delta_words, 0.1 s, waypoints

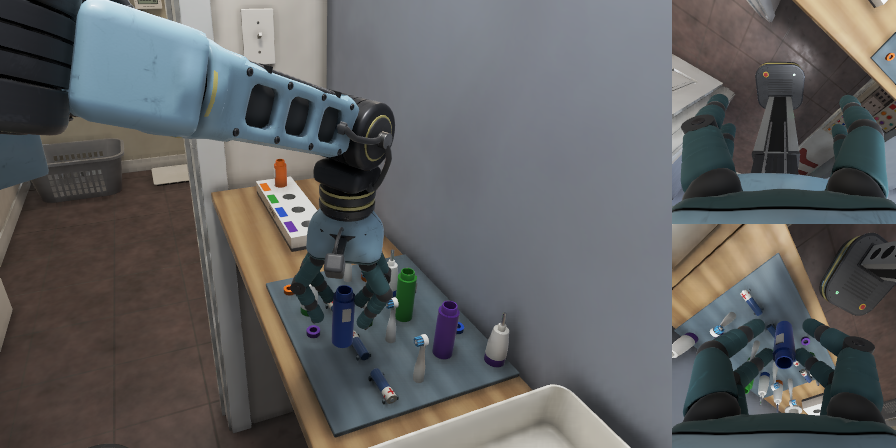R 14 368 467, -1 100 3, -99 -1 15, 38, tips 19 -27 131, 19 27 131, -19 20 129, -19 -20 130. L -348 217 787, 0 100 0, 83 0 -56, 112, tips 19 66 131, 19 -66 131, -19 -66 131, -19 66 131. Base. Camera 494, 1 48 88, 100 -2 0

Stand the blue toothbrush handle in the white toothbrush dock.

R left 16 up 28 away 111 tipaway 2 cw 20 tipleft 2 open 1t500500500i500501501m500492497r500508497 L right 0 tipaway 0 B500500500
